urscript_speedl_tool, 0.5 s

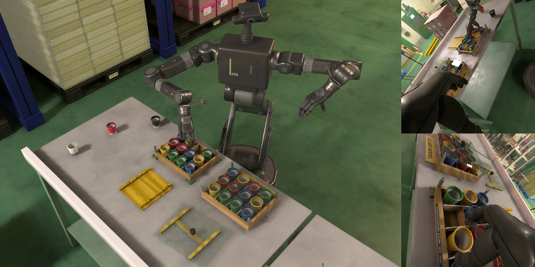R -104 1340 1463, -1 100 0, 14 0 -99, 58, tips 15 10 125, 24 83 125, 7 83 125, -10 40 65, -22 40 57. L 479 1148 1423, 0 100 0, 98 0 20, 96, tips 15 12 123, 21 -106 124, 4 -106 125, -13 -107 122, -28 -104 102. Base. Camera 2265, -3 66 75, 100 4 0

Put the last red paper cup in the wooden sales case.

speedl(in_tool([-0.182, -0.093, -0.044, -0.01, 0.01, 0.05]), a=5) # right
rq_move(101) # right
set_thumb([0.000, 0.000, 0.000]) # right
set_index([0.000, 0.000, 0.000]) # right
set_middle([0.000, 0.000, 0.000]) # right
set_ring([0.000, 0.000, 0.000]) # right
set_little([0.002, -0.002, 0.004]) # right
speedl(in_tool([0.001, -0.001, -0.001, 0.00, 0.00, 0.00]), a=5) # left
rq_move(0) # left
set_thumb([0.000, 0.000, 0.000]) # left
set_index([0.000, 0.000, 0.000]) # left
set_middle([0.000, 0.000, 0.000]) # left
set_ring([0.000, 0.000, 0.000]) # left
set_little([0.000, 0.000, 0.000]) # left
set_base([0.000, 0.000, 0.000])
